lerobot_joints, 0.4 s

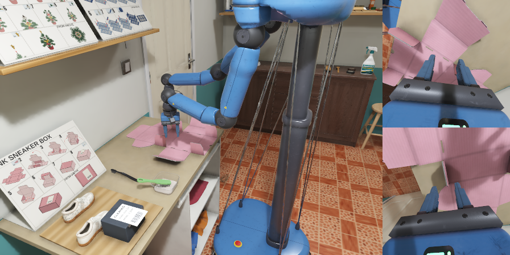R joints -9 38 48 1 -92 10, 614 -125 113, -11 1 -99, 1 100 0, 40. L joints -9 7 98 4 -103 -54, 479 138 127, 2 -7 -100, 90 43 -1, 52. Torso joints 795. Base. Camera -153 1226 807, 38 -80 -46, -91 -41 -3
{"right_j1.pos": -9.1, "right_j2.pos": 37.8, "right_j3.pos": 48.0, "right_j4.pos": 1.4, "right_j5.pos": -92.1, "right_j6.pos": 9.8, "right_grip.pos": 43, "left_j1.pos": -9.1, "left_j2.pos": 7.3, "left_j3.pos": 97.7, "left_j4.pos": 3.6, "left_j5.pos": -103.2, "left_j6.pos": -54.4, "left_grip.pos": 56, "t1.pos": 795.1, "forward.pos": 0.0, "left.pos": 0.0, "turn_left.pos": 0.0}

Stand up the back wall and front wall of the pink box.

{"right_j1.pos": -9.5, "right_j2.pos": 45.2, "right_j3.pos": 24.3, "right_j4.pos": 1.5, "right_j5.pos": -77.7, "right_j6.pos": 9.7, "right_grip.pos": 0, "left_j1.pos": -17.3, "left_j2.pos": 9.5, "left_j3.pos": 97.0, "left_j4.pos": -0.7, "left_j5.pos": -103.7, "left_j6.pos": -71.7, "left_grip.pos": 52, "t1.pos": 795.2, "forward.pos": -0.3, "left.pos": 0.0, "turn_left.pos": 0.0}
